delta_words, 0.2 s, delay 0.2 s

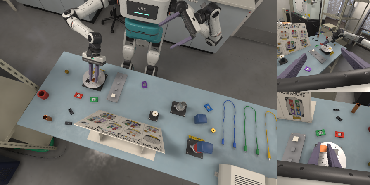R -258 810 442, -16 82 -55, -96 0 29, 24. L 175 570 590, -87 35 -34, -46 -33 83, 128. Base. Camera 910, 4 92 40, 100 -4 0

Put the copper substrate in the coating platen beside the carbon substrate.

R left 5 down 29 away 1 tipaway 0 close 24 L right 0 tipaway 0 B500500500
